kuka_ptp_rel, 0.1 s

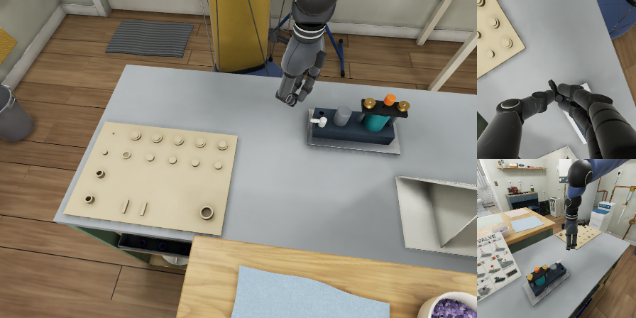R joints 108 27 -115 100 -71 13 38, 783 -107 160, 0 0 -100, -55 83 0, 3, tips 0 -14 175, 15 11 177, -15 14 177. Torso joints 674. Base. Camera 1214 -357 704, -47 11 -88, 26 96 -2

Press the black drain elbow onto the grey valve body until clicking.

PTP_REL {A1 -0.17, A2 -1.83, A3 0.47, A4 -0.74, A5 -0.02, A6 0.29, A7 1.19}
GRIP(0.0)
